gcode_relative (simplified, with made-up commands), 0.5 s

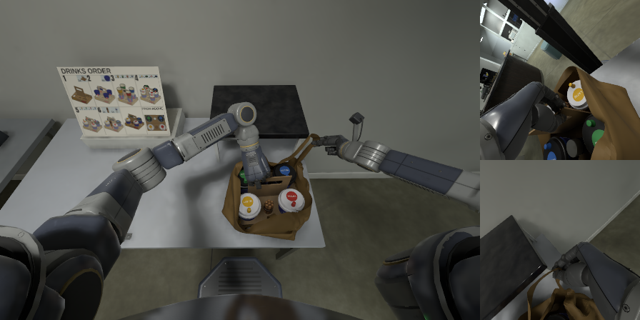R 553 -293 210, 45 66 -61, 60 -72 -34, 0, tips 17 43 125, 24 51 125, 6 44 124, -10 43 56, -22 42 51. L 398 -54 192, 3 -22 -97, 99 14 0, 0, tips 12 -39 124, 25 -50 125, 5 -51 125, -10 -43 56, -22 -42 51. Base. Head 0 56. Camera 105 -3 762, 56 0 -83, 0 -100 0

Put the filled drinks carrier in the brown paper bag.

T1 G91 G1 X-1.8 Y4.5 Z11.8 A0.0 B0.0 C0.0 S0.6
